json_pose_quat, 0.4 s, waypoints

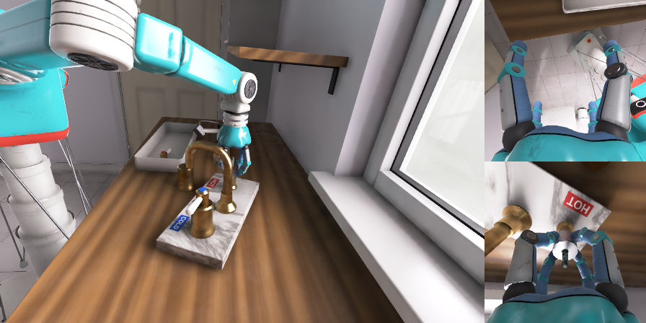R 414 -554 84, 0 0 -100, 98 21 0, 28, tips 0 -21 122, 21 0 122, 0 21 122, -21 0 122. L 413 74 298, 0 0 -100, 0 -100 0, 126, tips 0 73 123, 73 0 123, 0 -73 123, -73 0 123. Base. Camera 46 -966 379, 63 64 -44, 74 -67 9
{"right": {"position": [0.414, -0.554, 0.084], "rotation": [0.000, 0.628, 0.778, -0.002], "gripper": 0.028, "thumb": [0.000, -0.021, 0.122], "index": [0.021, 0.000, 0.122], "middle": [0.000, 0.021, 0.122], "ring": [-0.021, 0.000, 0.122]}, "left": {"position": [0.413, 0.074, 0.298], "rotation": [0.000, -1.000, 0.000, 0.001], "gripper": 0.126, "thumb": [0.000, 0.073, 0.123], "index": [0.073, 0.000, 0.123], "middle": [0.000, -0.073, 0.123], "ring": [-0.073, 0.000, 0.123]}, "base": [0.000, 0.000, 0.000]}

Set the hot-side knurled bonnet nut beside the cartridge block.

{"right": {"position": [0.414, -0.555, 0.088], "rotation": [0.001, 0.529, 0.849, -0.001], "gripper": 0.014, "thumb": [0.000, 0.002, 0.108], "index": [-0.011, 0.000, 0.101], "middle": [-0.001, -0.012, 0.099], "ring": [0.012, 0.000, 0.099]}, "left": {"position": [0.413, 0.075, 0.297], "rotation": [0.000, -1.000, 0.000, 0.000]}}
